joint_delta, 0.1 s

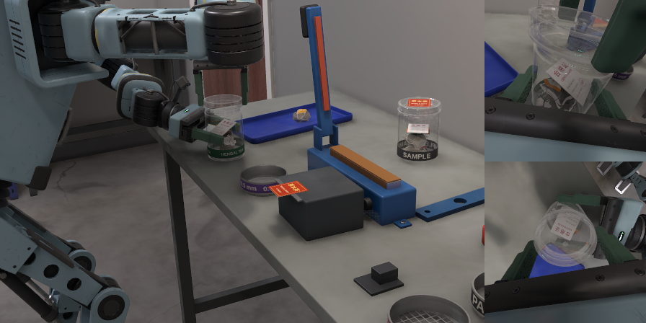R joints 119 61 -88 131 -88 92 -161, 388 -252 132, -1 -1 -100, -77 64 0, 87. L joints 82 -1 -101 99 -24 -48 -97, 389 -258 54, 53 -82 -21, -84 -54 1, 81. Torso joints 380. Base. Camera -311 -1431 527, 49 79 -37, 83 -55 -6

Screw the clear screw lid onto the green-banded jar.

R492504502503492494609496 L501499498499500500499494 B500500500
